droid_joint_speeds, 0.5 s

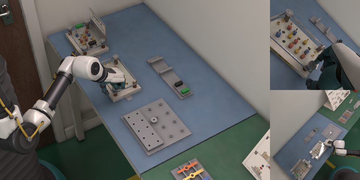R joints -12 24 114 7 -67 28, 388 -351 64, 0 0 -100, 96 -27 0, 24, tips 15 23 124, 13 79 126, 6 44 75, -10 40 66, -21 39 60. Torso joints 447. Base. Camera -386 -980 1145, 56 38 -74, 56 -83 -1

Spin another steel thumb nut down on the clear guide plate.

[-0.08, 0.04, 0.05, 0.00, 0.03, 0.05, 0.94, 0.000, 0.000, 0.000, 0.004, -0.017, -0.003, 0.000, 0.000, 0.000, 0.000, 0.000, 0.000, 0.000, 0.000, 0.000, 0.000, 0.000, 0.000, 0.000]
